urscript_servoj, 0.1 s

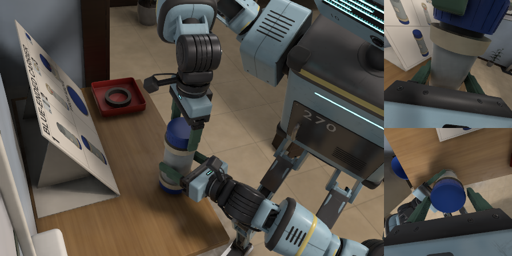R joints -7 128 45 122 -62 77 83, 412 -274 197, -1 1 -100, -49 -87 0, 88. L joints 85 0 -80 83 102 -22 133, 411 -282 90, -9 -98 -17, -100 9 0, 71. Torso joints 385. Camera 930 27 782, -64 -35 -69, -59 79 15
servoj([-0.1242, 2.2254, 0.7847, 2.1307, -1.0904, 1.3416, 1.4501]) # right
rq_move(51) # right
servoj([1.4836, -0.0080, -1.3922, 1.4555, 1.7805, -0.3828, 2.3150]) # left
rq_move(89) # left
set_torso([0.385])

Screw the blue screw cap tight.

servoj([-0.1789, 2.1976, 0.8521, 2.1313, -1.1179, 1.3800, 0.9637]) # right
servoj([1.4797, -0.0077, -1.3906, 1.4549, 1.7824, -0.3839, 2.3100]) # left
rq_move(112) # left
